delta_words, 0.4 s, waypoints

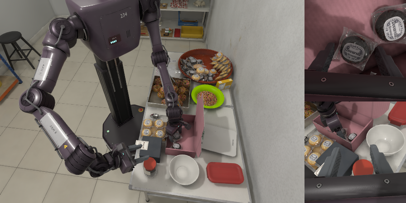R -64 732 327, 73 51 45, 52 0 -86, 50. L 113 948 525, 12 99 -11, -67 0 -74, 70. Base. Camera 971, -2 77 64, 100 3 0

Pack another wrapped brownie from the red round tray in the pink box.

R right 0 L left 3 up 91 away 14 tipnear 1 cw 1 tipright 1 B500500500
